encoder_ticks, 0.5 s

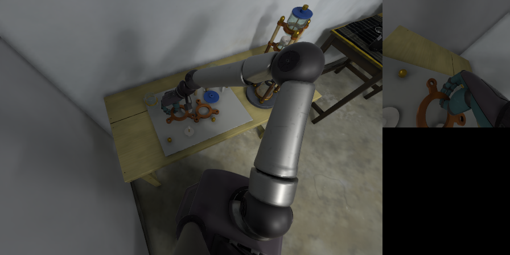R joints -12 56 44 92 1 30 -76, 367 425 72, 0 0 -100, -38 93 0, 10, tips 15 32 124, 23 57 125, 6 57 125, -10 40 58, -21 40 52. Torso joints 604. Camera 1 178 749, 42 16 -89, 36 -93 0
1917,2684,2551,3097,2058,2392,1181,10,15,32,124,23,57,125,6,57,125,-10,40,58,-21,40,52,604

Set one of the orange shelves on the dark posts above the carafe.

2095,2568,2551,3159,2126,2372,1247,0,16,45,120,22,50,123,6,52,123,-10,42,56,-21,41,51,604
